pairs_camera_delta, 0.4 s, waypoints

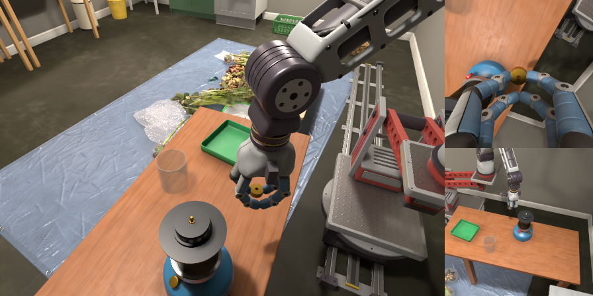R 69 93 505, -2 72 70, 100 -3 5, 20, tips 18 -18 147, 18 18 147, -18 6 143, -18 -6 143. Camera 1337, 1 -72 -69

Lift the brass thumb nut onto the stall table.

position x=+10 y=+81 z=+91 rotation rx=-0.1 ry=+1.7 rz=+1.5 grip=-14 thumb thumb_x=+0 thumb_y=+15 thumb_z=-6 index index_x=+0 index_y=-19 index_z=-8 middle middle_x=+0 middle_y=-7 middle_z=-4 ring ring_x=+0 ring_y=+7 ring_z=-3
